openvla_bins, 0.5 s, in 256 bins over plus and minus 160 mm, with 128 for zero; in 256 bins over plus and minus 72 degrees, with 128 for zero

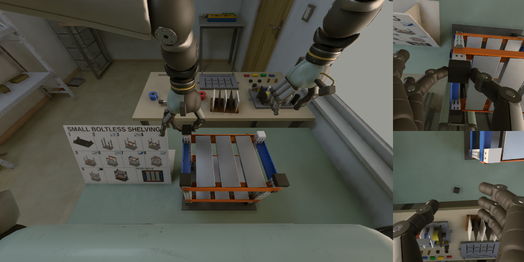R 298 -83 442, 0 62 78, -100 1 -1, 59, tips 0 -39 145, 23 38 147, 0 38 147, -23 38 146. L -33 -11 445, 0 65 76, 100 0 0, 27, tips 0 24 144, 23 -77 145, 0 -21 146, -23 -77 145. Base. Head 0 52. Camera 1418, 0 -62 -79

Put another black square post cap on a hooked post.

128 128 128 128 128 128 120 128 128 128 128 128 128 128 128 128 128 128 128 127 131 130 131 129 128 25 128 128 128 128 128 128 128 128 128 128 128 128 128 128 128 128 128
